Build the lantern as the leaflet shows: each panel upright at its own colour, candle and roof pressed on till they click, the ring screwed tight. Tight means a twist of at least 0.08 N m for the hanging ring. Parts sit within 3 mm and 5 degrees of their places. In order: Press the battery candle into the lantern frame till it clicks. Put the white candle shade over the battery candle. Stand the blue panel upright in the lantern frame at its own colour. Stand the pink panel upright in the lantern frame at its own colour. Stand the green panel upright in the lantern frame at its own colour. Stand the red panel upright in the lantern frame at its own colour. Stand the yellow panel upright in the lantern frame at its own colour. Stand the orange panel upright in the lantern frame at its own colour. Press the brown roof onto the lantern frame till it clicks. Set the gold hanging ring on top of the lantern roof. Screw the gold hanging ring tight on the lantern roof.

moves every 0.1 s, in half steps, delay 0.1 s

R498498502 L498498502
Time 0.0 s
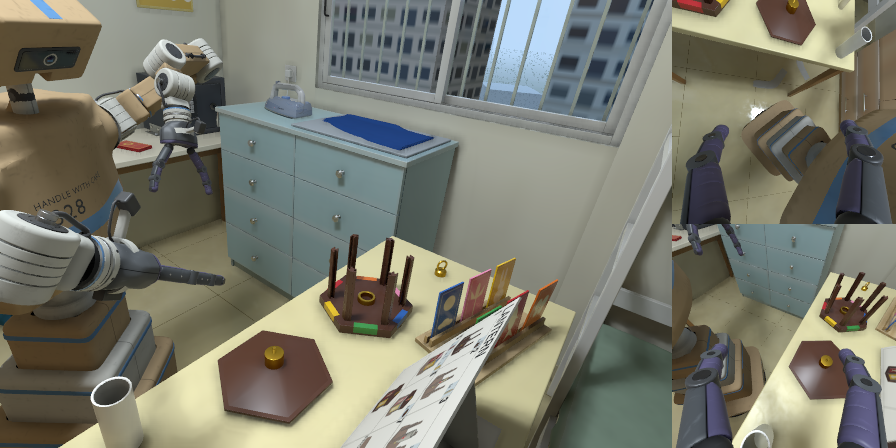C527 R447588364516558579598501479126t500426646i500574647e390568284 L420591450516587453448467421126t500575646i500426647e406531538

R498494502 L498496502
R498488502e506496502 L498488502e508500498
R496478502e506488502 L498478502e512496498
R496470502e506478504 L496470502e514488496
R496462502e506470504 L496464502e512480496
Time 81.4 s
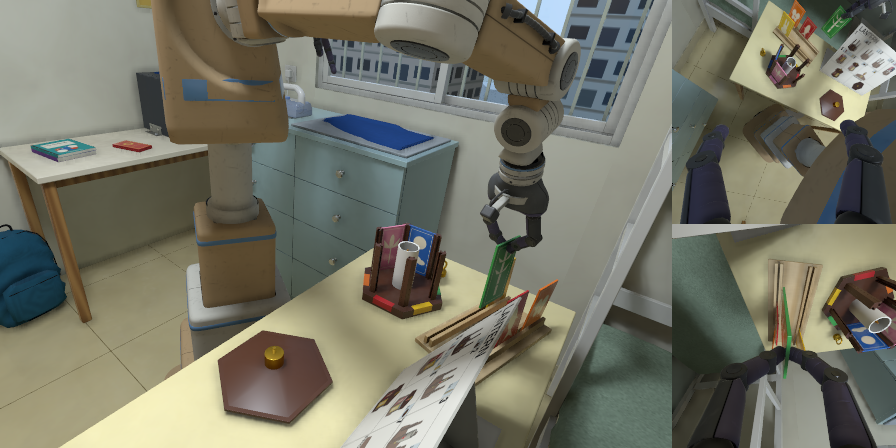C527 R582579392525594525435497576000t500495645i500509646e522496344 L496522509530587461477467408126t500575646i500426647e463475586

R483446596500462502500e542468546
R481460598498460500500
R483472598500460500500
R481486598500460500500
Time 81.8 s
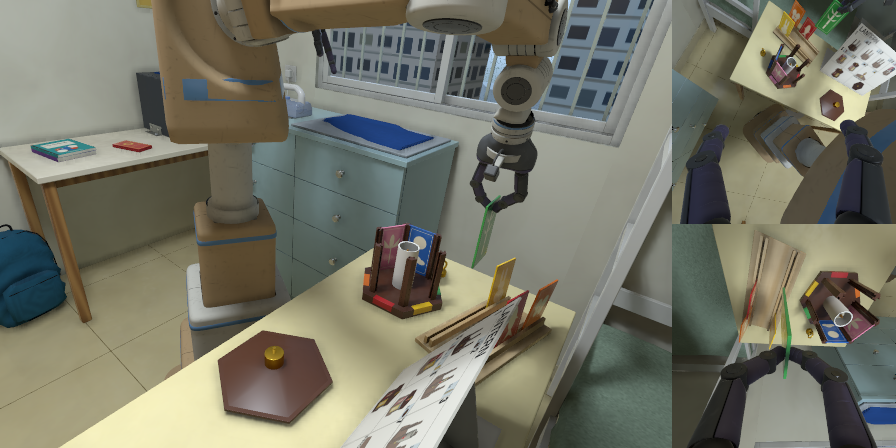C527 R579569414516594530415497553000t500495645i500509646e531489354 L496522509530587461477467408126t500575646i500426647e463475586

R483502598500460500500
R483516598500460500500
R483528596502462500500
R483538594502462500500
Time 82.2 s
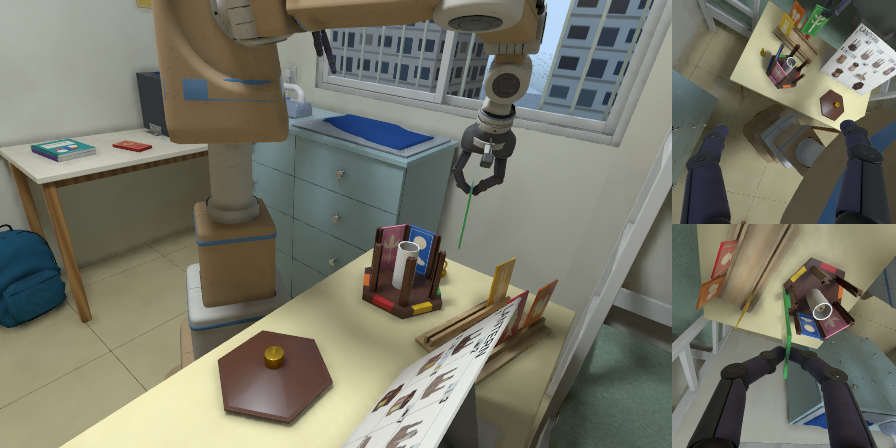C527 R576572431507594533405497530000t500495645i500509646e538489364 L496522509530587461477467408126t500575646i500426647e463475586

R483536578502468500500
R487528556500478500500e521510556
R492514528500488500500e512502532
R496504512
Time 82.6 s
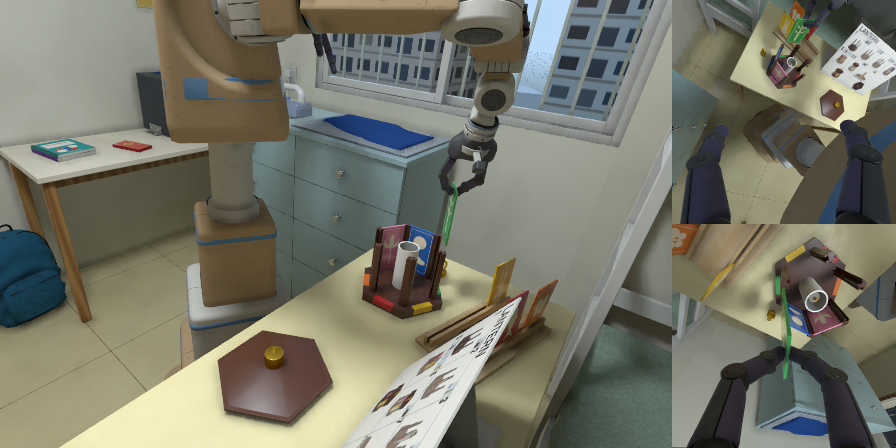C527 R573579446499594534401496509000t500495645i500509646e544492380 L496522509530587461477467408126t500575646i500426647e463475586

hold
hold
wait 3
R496496498
hold
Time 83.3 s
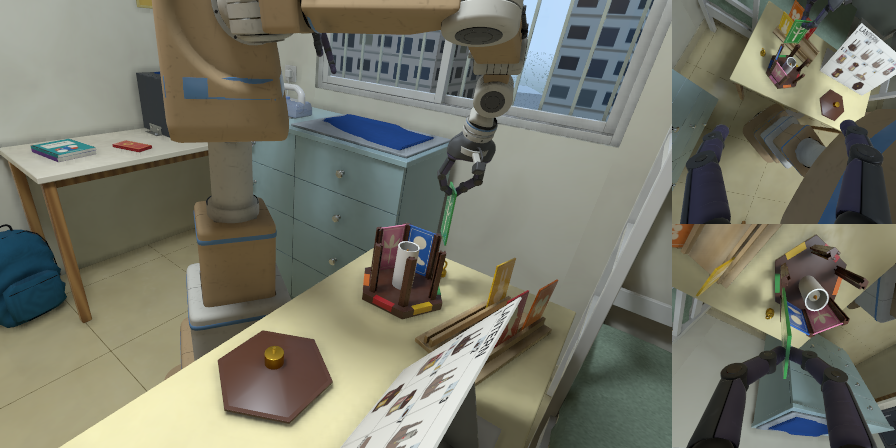C527 R573580447499594534400496509000t500495645i500509646e544492380 L496522509530587461477467408126t500575646i500426647e463475586

hold
hold
R496502494504500500500
R496504490508500500500
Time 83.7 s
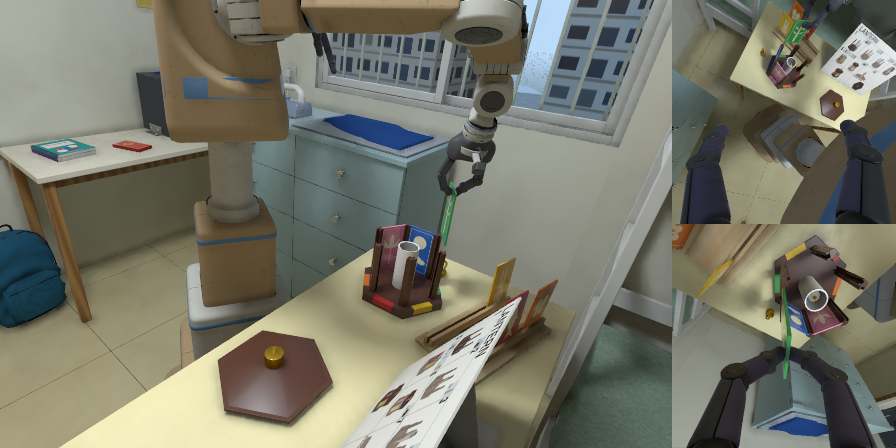C527 R573579446499594534400496509000t500495645i500509646e544492380 L496522509530587461477467408126t500575646i500426647e463475586

R496506488510500500500
R496506490510498500500
R496508492
R496510496504500500500
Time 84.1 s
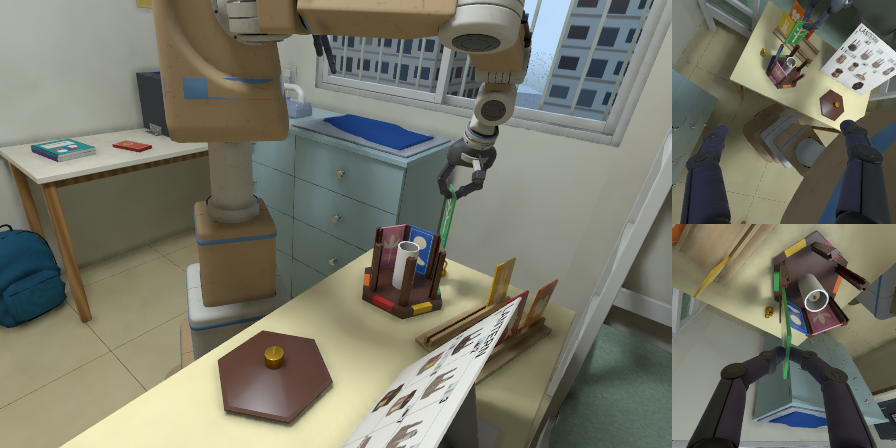C527 R573581444499592540400495508000t500495645i500509646e543494375 L496522509530587461477467408126t500575646i500426647e463475586

R498508496
R498502496
R498504502496500500500
R496506508492500500500
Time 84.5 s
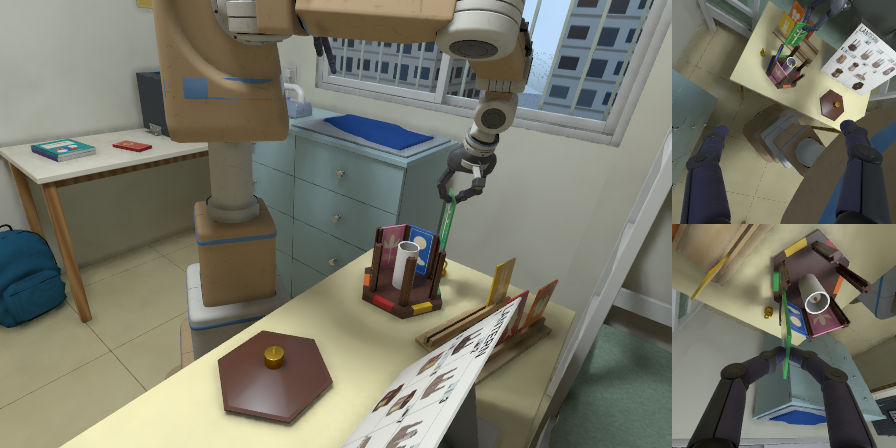C527 R573583444499591542400495508000t500495645i500509646e543496374 L496522509530587461477467408126t500575646i500426647e463475586

R496504508
hold
hold
R498496498
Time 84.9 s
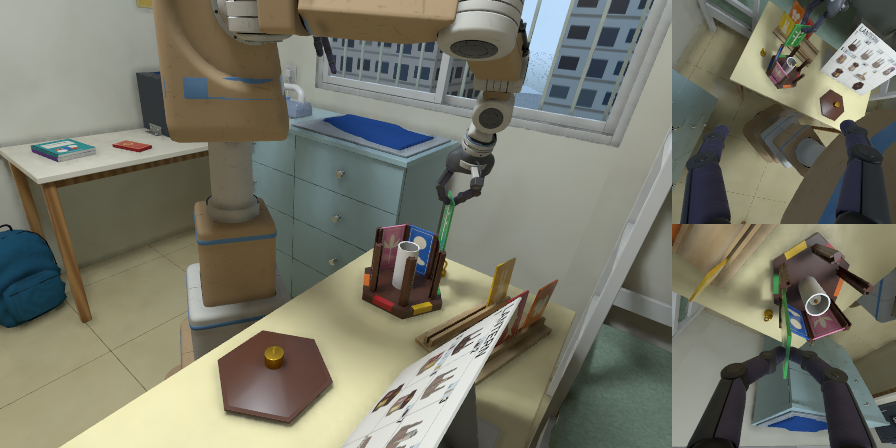C527 R572585445498592538400495508000t500495645i500509646e544496377 L496522509530587461477467408126t500575646i500426647e463475586

R498498500498500500500
R498510504496500500500
R498526506494500500500
R498550506
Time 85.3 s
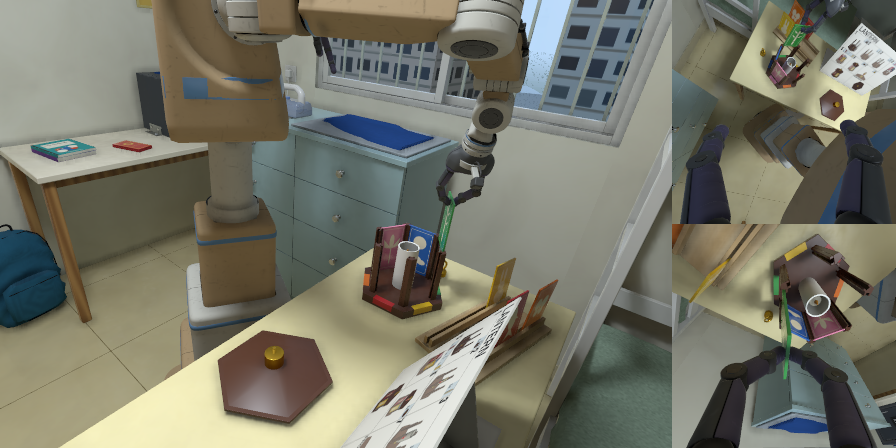C527 R573586445498593537400495508000t500495645i500509646e544496378 L496522509530587461477467408126t500575646i500426647e463475586

R498570504496500500500
R498586502
R498590500
R496584498
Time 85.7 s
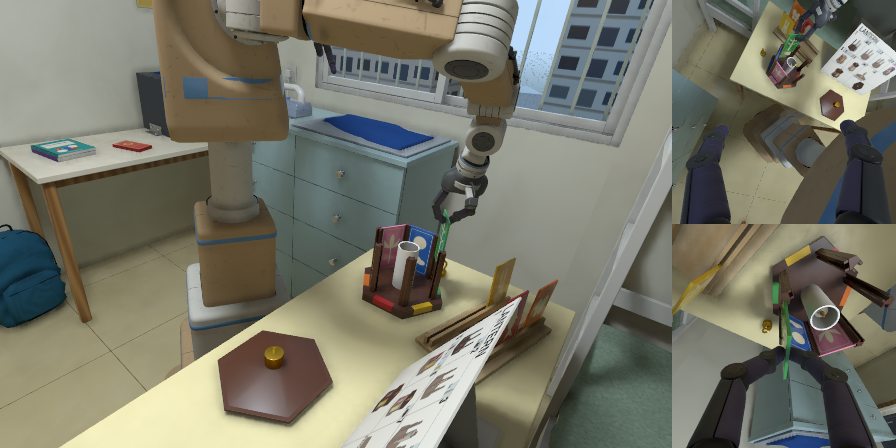C527 R573599446498594534401494508000t500495645i500509646e545504384 L496522509530587461477467408126t500575646i500426647e463475586

R496568498
R496544500
R498522500
hold
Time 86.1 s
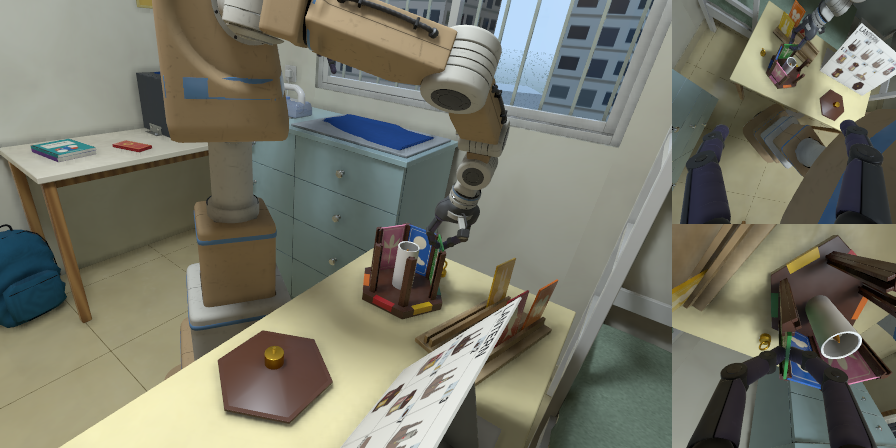C527 R573615446497594534401494508000t500495645i500509646e544514389 L496522509530587461477467408126t500575646i500426647e463475586

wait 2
Rt500518490i500472484
Rt500506497i500490496
Rt500499500i500501500
Rt500497500i500503500
Rt500495500i500505500
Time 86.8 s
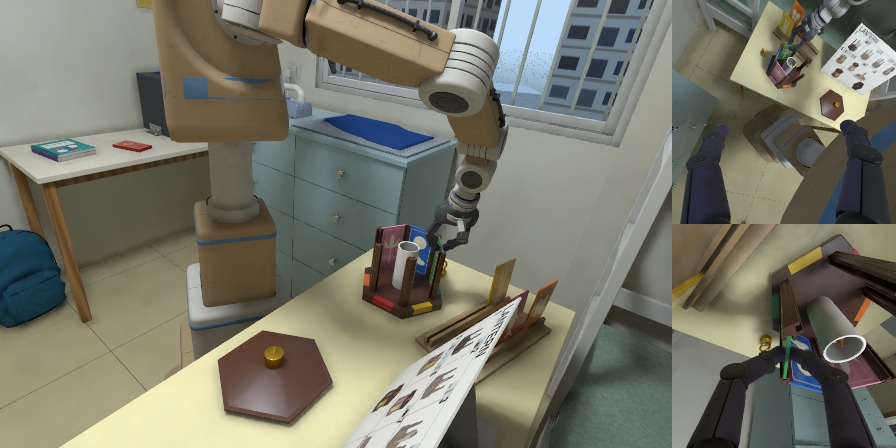C527 R573616446498594535400495508000t500494645i500510646e544514389 L496522509530587461477467408126t500575646i500426647e463475586

Rt500483500i500514500
R496498500i500512500
Rt500490500i500507500
hold
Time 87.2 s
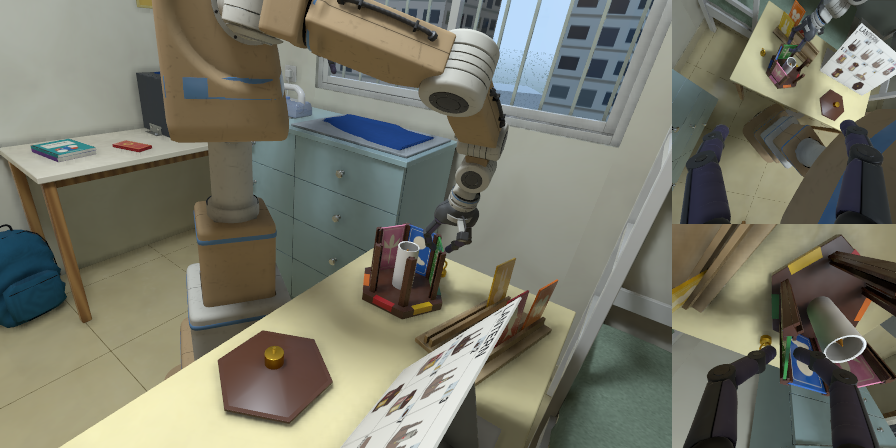C527 R573616446498594535400495508025t500480646i500521646e544514389 L496522509530587461477467408126t500575646i500426647e463475586

hold
R498494500
R498478500
R498458498
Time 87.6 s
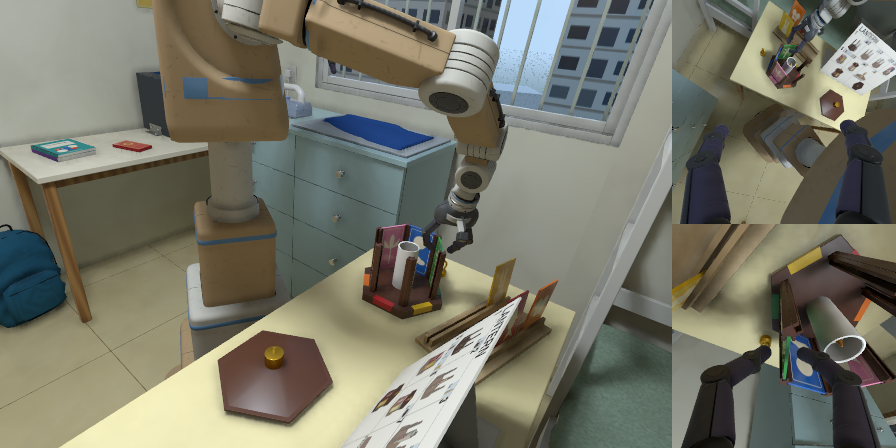C527 R573616446498594535400495508029t500477646i500523646e544514389 L496522509530587461477467408126t500575646i500426647e463475586

R498430496500502500500e506456480
R502410490502504500500e504442470
R512416472504514500500e496450456
R522432452506524500500
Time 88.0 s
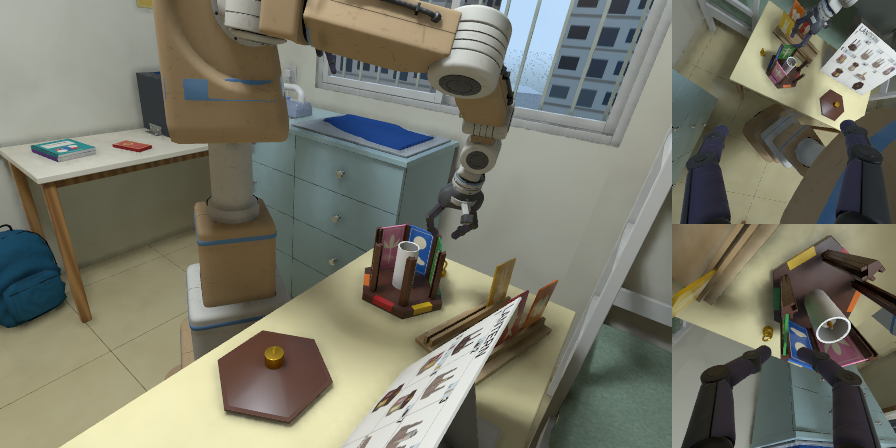C527 R573603445499594535401495510029t500477646i500523646e545506383 L496522509530587461477467409126t500575646i500426647e463475586

R531452436508530498500
R535464428510534498500
R537478424510538496500
R537490424510538496500
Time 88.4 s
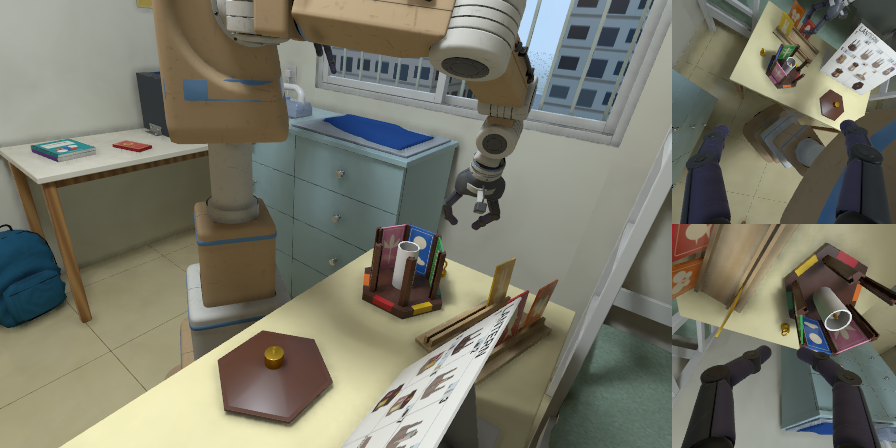C527 R580592433508592539405496530029t500477646i500523646e541501369 L496522509530587461477467409126t500575646i500426647e463475586

R537504424508538494500
R537516424508538494500
R535530428508538494500
R535542426508538492500
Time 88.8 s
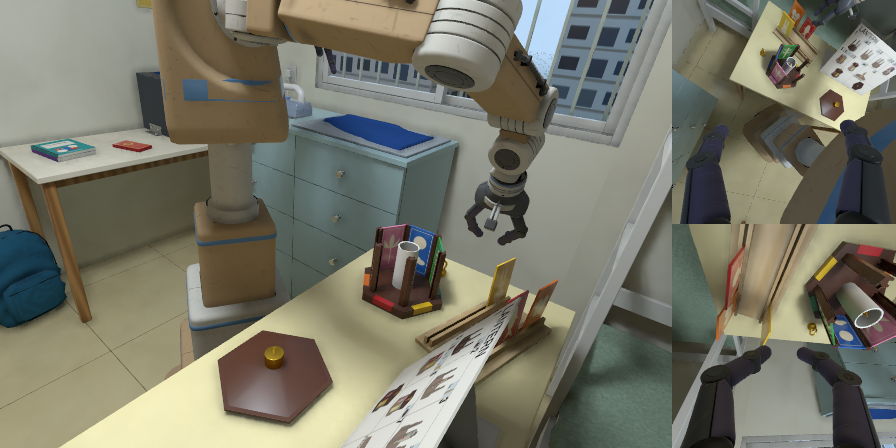C527 R588593418522588541416496554029t500477646i500523646e534503358 L496522509530587461477467408126t500575646i500426647e463475586

R535550428506536492500e488528490
R531552436506534492500
R522542454504526494500
R512528470502518494500
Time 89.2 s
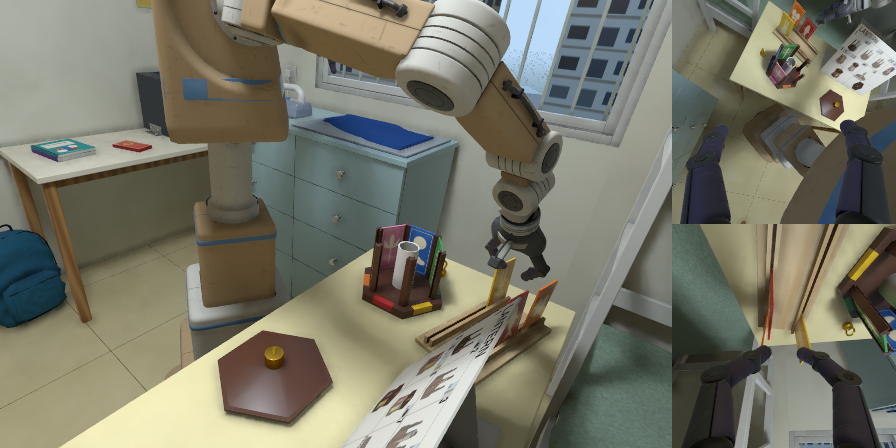C527 R597603403536585538433495574029t500477646i500523646e531509355 L496522509530587461477467408126t500575646i500426647e463475586

R506510486
hold
hold
hold
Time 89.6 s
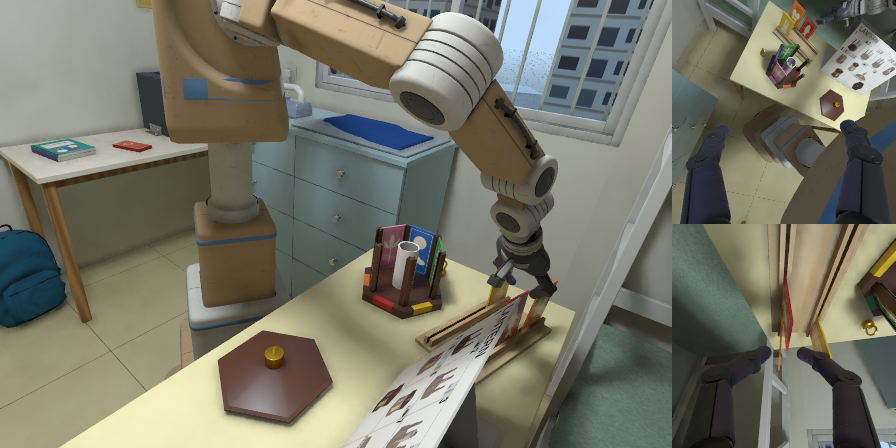C527 R599607398541584536439496579029t500477646i500523646e530512355 L496522509530587461477467408126t500575646i500426647e463475586

hold
R496496502
R496496504
hold
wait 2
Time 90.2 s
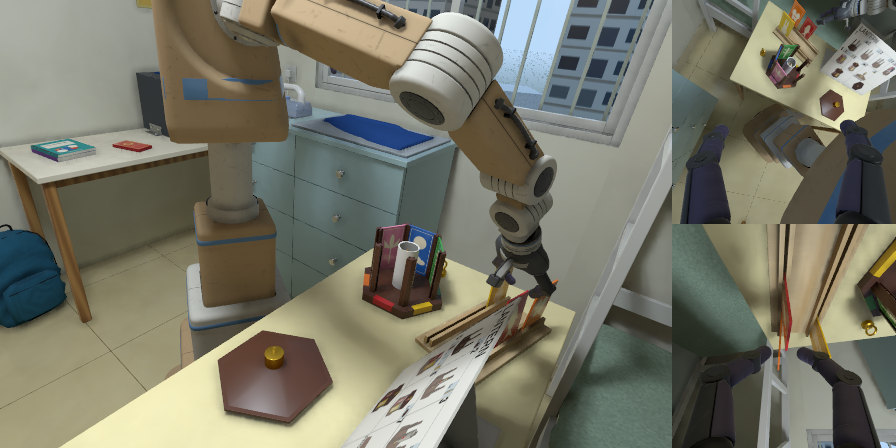C527 R599607399541584536439496579029t500477646i500523646e530512355 L496522509530587461477467408126t500575646i500426647e463475586

R504508508t500496500i500503500
R510522514
R512530516
R510534512
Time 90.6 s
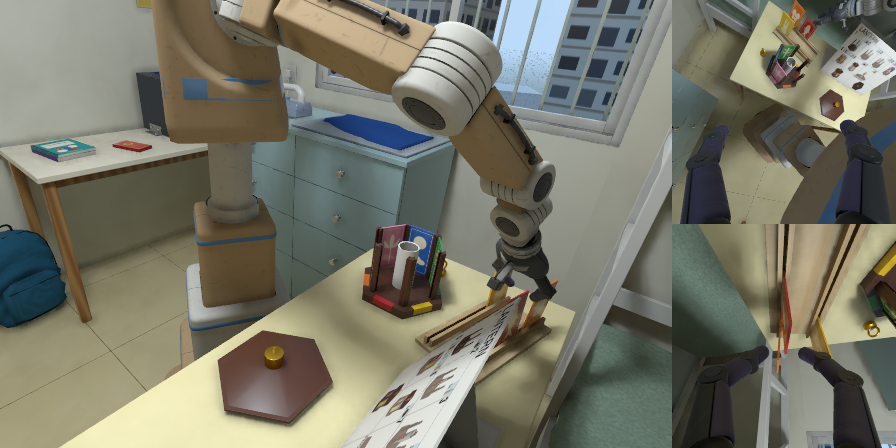C527 R601611400541584536438496579035t500474646i500525646e532514357 L496522509530587461477467408126t500575646i500426647e463475586

R504530508
R500524504
R498516504
R500508502
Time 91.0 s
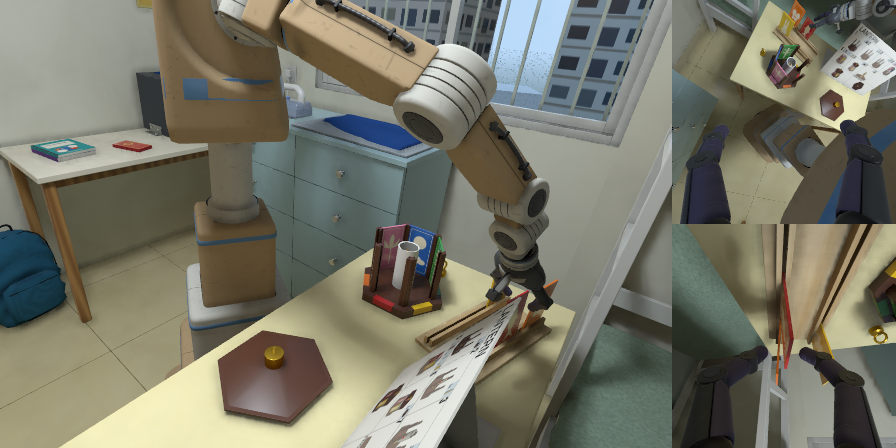C527 R602617402541584536439496579036t500473646i500526646e533519362 L496522509530587461477467408126t500575646i500426647e463475586

R498502502
hold
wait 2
Rt500504500i500496500
R498496502502500500500
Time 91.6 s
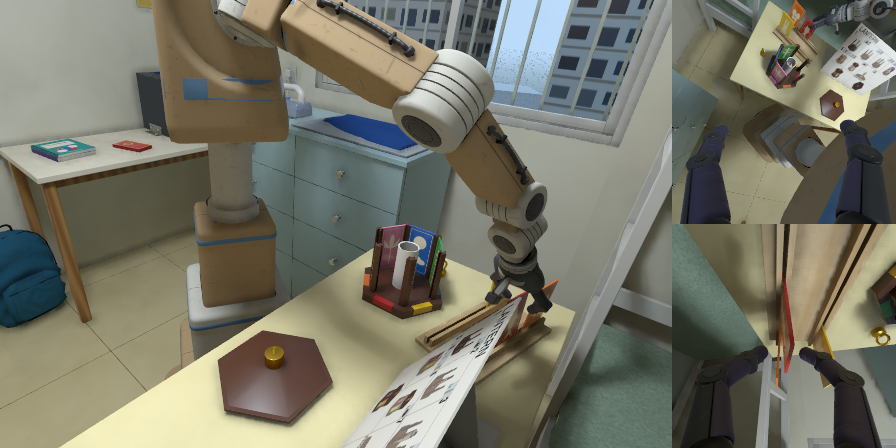C527 R602619402541584536439496579036t500473646i500526646e534520364 L496522509530587461477467408126t500575646i500426647e463475586

Rt500504500i500496500
Rt500504500i500496500
Rt500504500i500496500
Rt500504500i500496500
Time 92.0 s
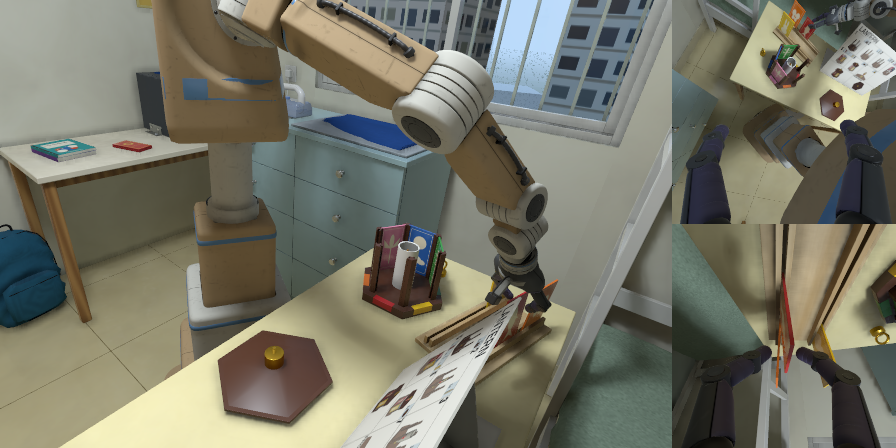C527 R602619402541584537439495579027t500478646i500521646e534521364 L496522509530587461477467408126t500575646i500426647e463475586

Rt500504500i500496500
Rt500504500i500496500
Rt500504500i500496500
Rt500504500i500496500
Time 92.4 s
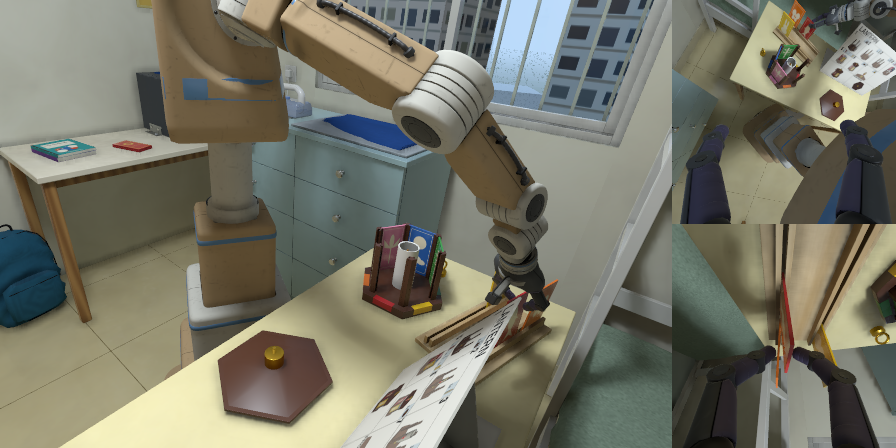C527 R602619402541584537439495579017t500483645i500517646e533521364 L496522509530587461477467408126t500575646i500426647e463475586

Rt500504500i500496500
Rt500504500i500496500
Rt500504500i500496500
Rt500504500i500496500
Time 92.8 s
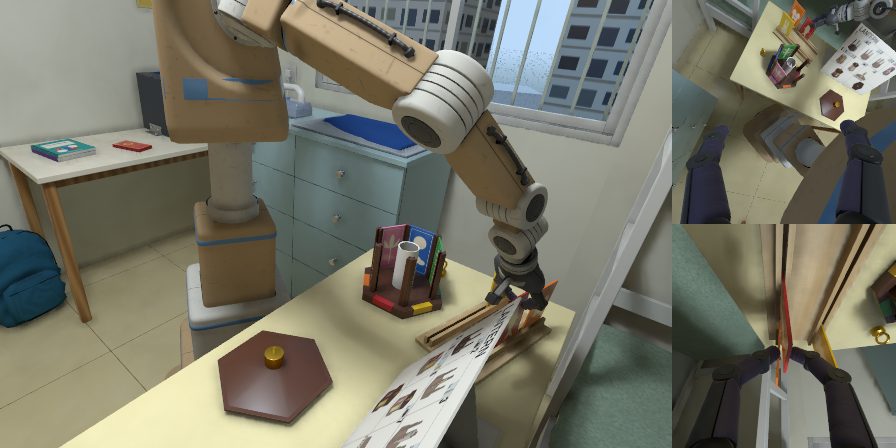C527 R602619402541584537439495579008t500488645i500512646e534521364 L496522509530587461477467408126t500575646i500426647e463475586

Rt500504500i500496500
Rt500504500i500495500
R496488500t500504498i500492496
R496474500t500513493i500478488
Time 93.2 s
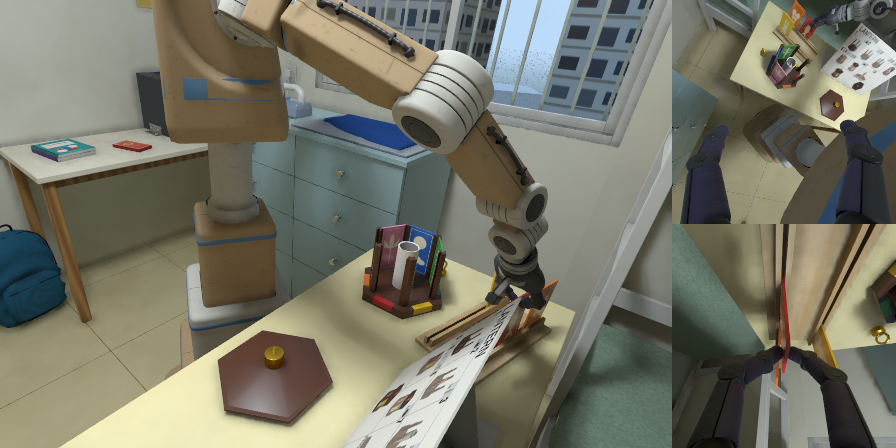C527 R602619402541584537439495579001t500492646i500510647e534521364 L496522509530587461477467408126t500575646i500426647e463475586

R498450502t500522487i500467478
R498424502t500524485i500466476
R494410502500498500500i500466477
R490408506500494500500
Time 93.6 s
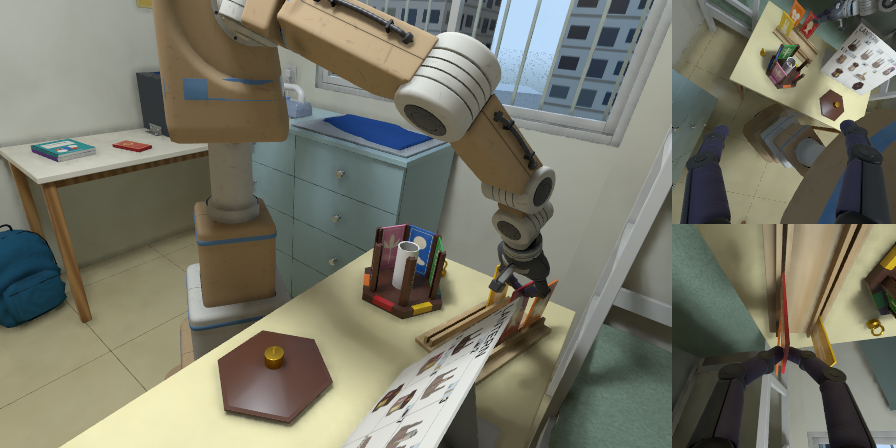C527 R602610402541583537439496579000t500493645i500507646e533515359 L496522509530587461477467408126t500575646i500426647e463475586

R484418510500488500500e494454478
R478430512500480502500
R470442516500472502500
R462450522500464500500
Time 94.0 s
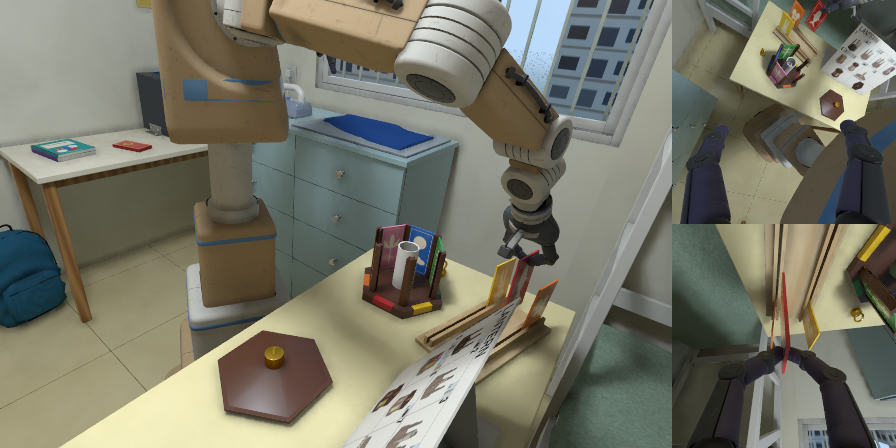C527 R600593403538584539433496574000t500494645i500507646e530505353 L496522509530587461477467408126t500575646i500426647e463475586

R458456524500460500500
R456462524500460502500
R456464524500460502500
R458468524500460500500
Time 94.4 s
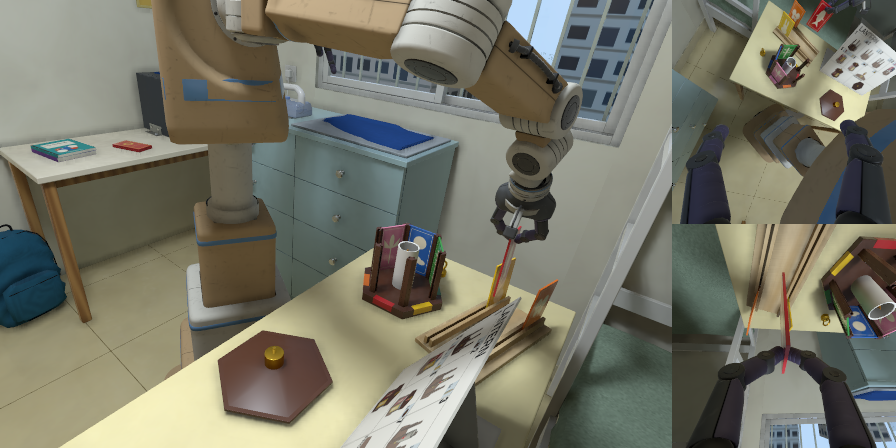C527 R591585408527584548416496554000t500494645i500507646e528501350 L496522509530587461477467408126t500575646i500426647e463475586

R458470524500458500500
R456472526500458500500
R456472526500460502500
R456476526500460502500
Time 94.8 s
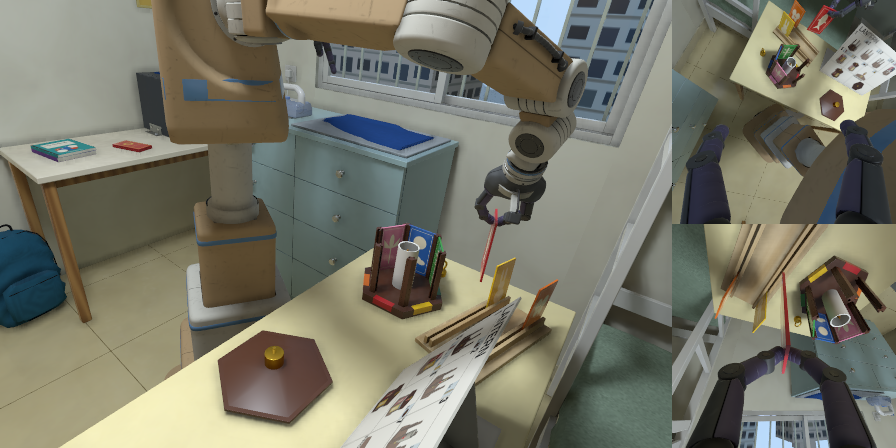C527 R583579412512584553404497527000t500494645i500507646e528498350 L496522509530587461477467408126t500575646i500426647e463475586

R456480524500460500500
R456484524500460500500
R456486526500458502500e524482526
R458490526500458502500e526482532
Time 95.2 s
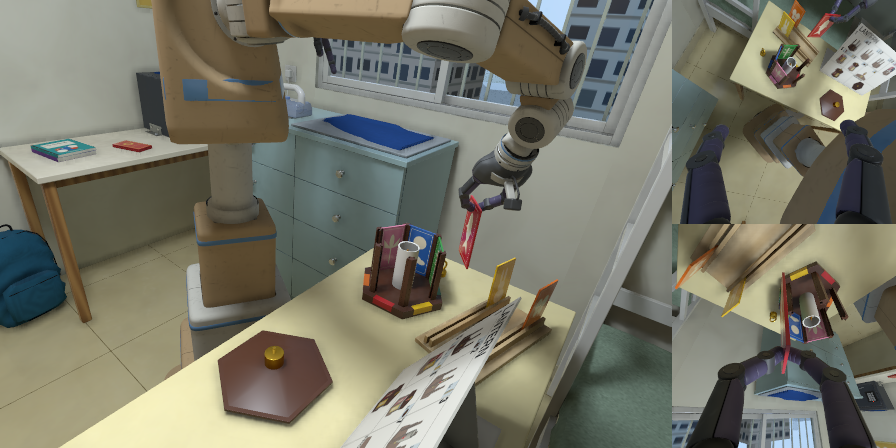C527 R574575417496584554400496499000t500494645i500507646e530495352 L496522509530587461477467408126t500575646i500426647e463475586

R458494526500460500500
R456496526500460500500
R454498526500460500500
R456502526500460500500
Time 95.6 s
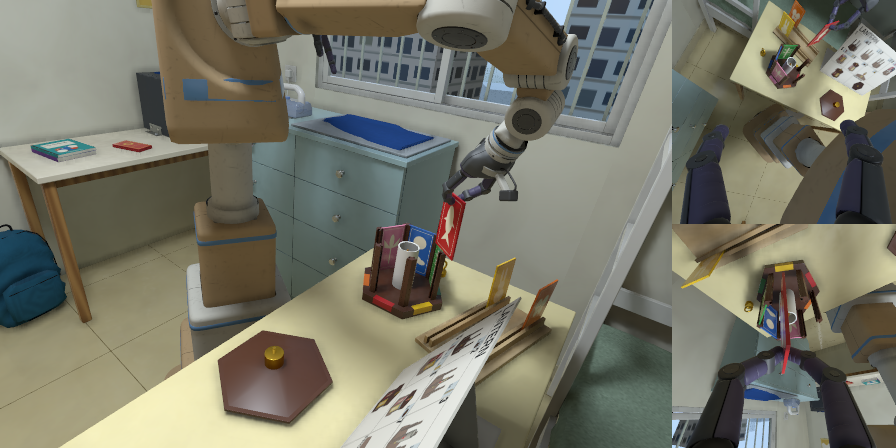C527 R565574422481584551405496470000t500494645i500507646e534492357 L496522509530587461477467408126t500575646i500426647e463475586

R456504526500460500500
R456506526500460500500
R456508526500460502500
R458510526500460502500
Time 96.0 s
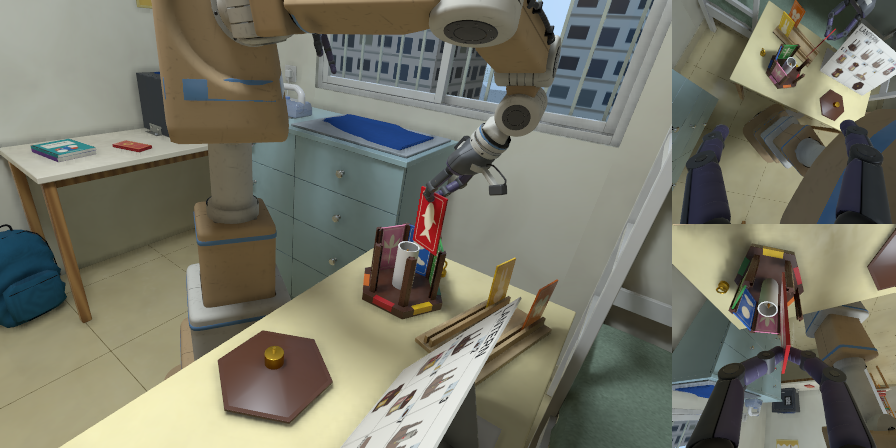C527 R556576427467584543417496444000t500494645i500507646e538491364 L496522509530587461477467408126t500575646i500426647e463475586

R458510526500462500500
R460510524500464500500
R466508518500470500500
R476504512500480500500
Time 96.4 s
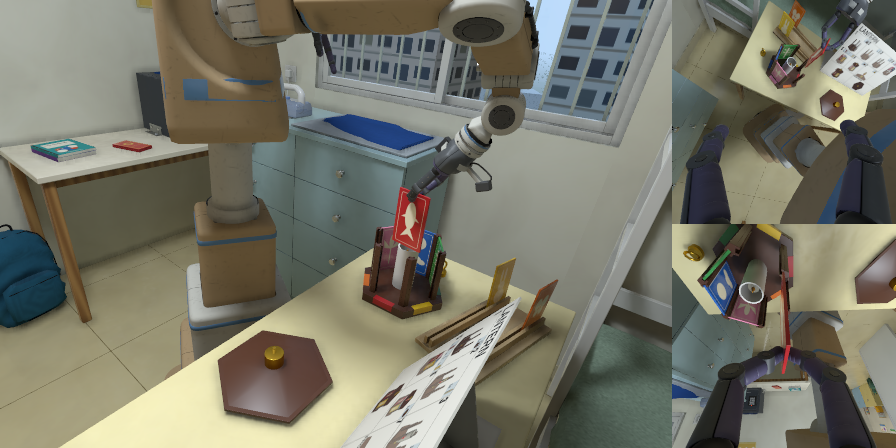C527 R547579432456583532436496423000t500494645i500507646e542491374 L496522509530587461477467408126t500575646i500426647e463475586

R486502506500490500500
hold
R496498502
hold
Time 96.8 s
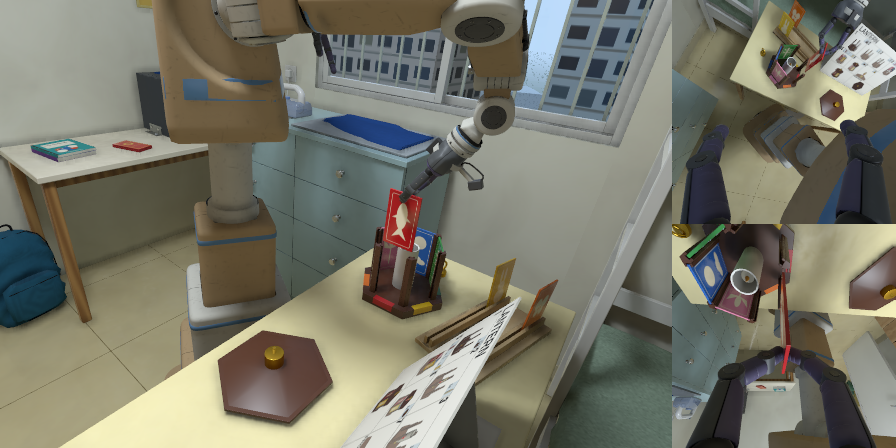C527 R544580433452583528444496417000t500494645i500507646e543491377 L496522509530587461477467408126t500575646i500426647e463475586

hold
R502502494504500508500
R504508490506500514500
R502514492
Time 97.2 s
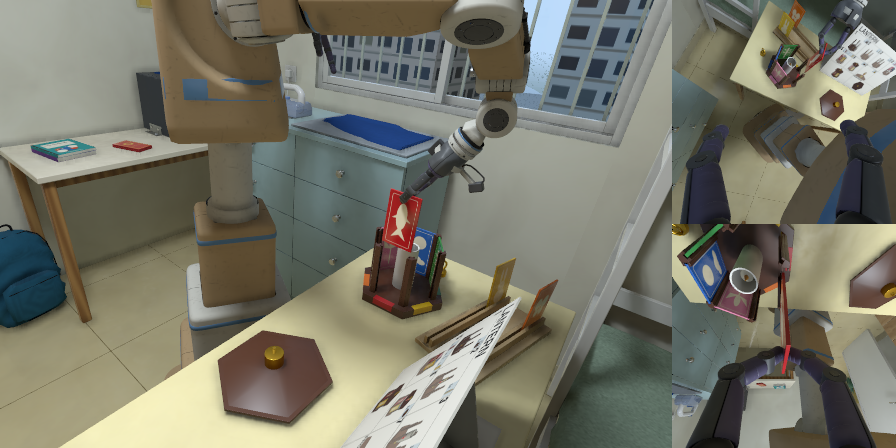C527 R544580433449581529444495417000t500494645i500507646e544492378 L496522509530587461477467408126t500575646i500426647e463475586

R498514496502500504500
R498508496
R500502496
R496504500498500496500
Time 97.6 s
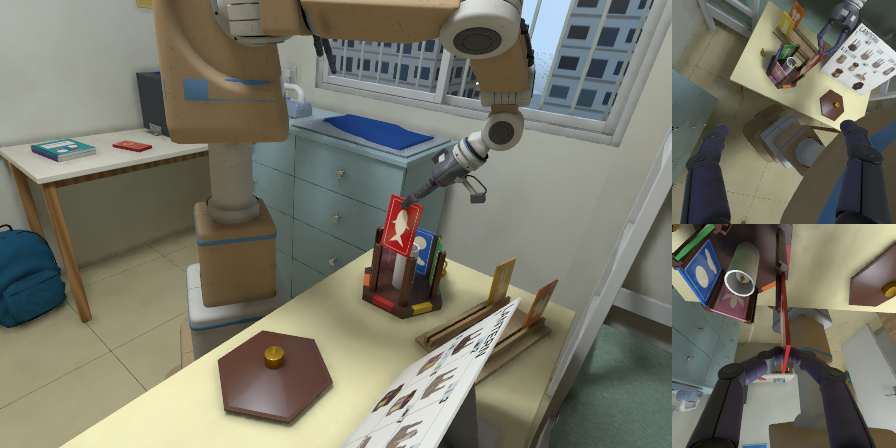C527 R545583432447579530444494417000t500494645i500507646e544494380 L496522509530587461477467408126t500575646i500426647e463475586

R492508504496500494500
R492504504496500494500
hold
R498496502
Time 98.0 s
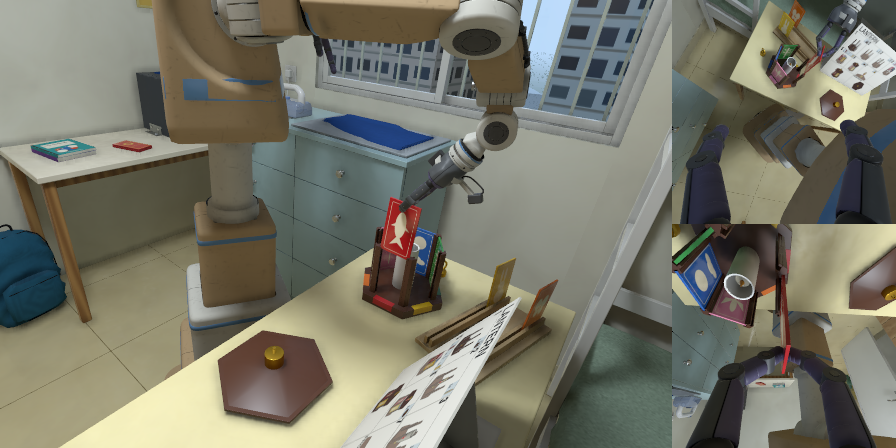C527 R544585432449581529444494417000t500494645i500507646e544495379 L496522509530587461477467408126t500575646i500426647e463475586

hold
R496500502
R494510502498500498500
R492526504496500496500
R492550504
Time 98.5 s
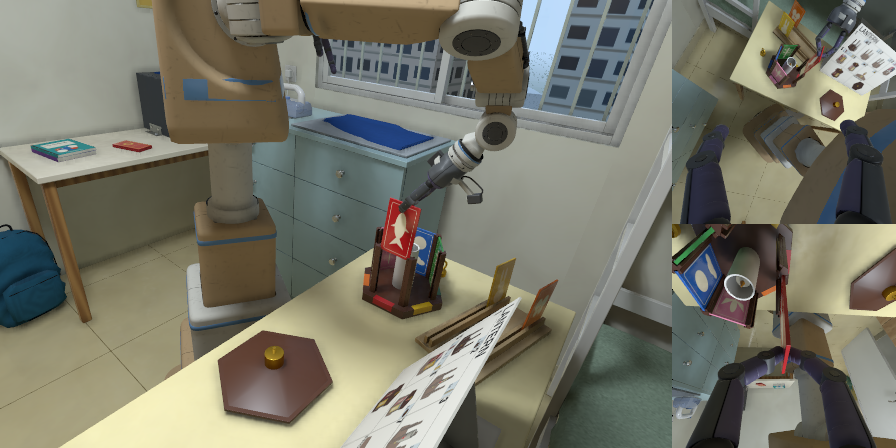C527 R544586432450582528444494417000t500494645i500507646e544495380 L496522509530587461477467408126t500575646i500426647e463475586

R494572502498500496500
R496588500
R496592500
R496584500
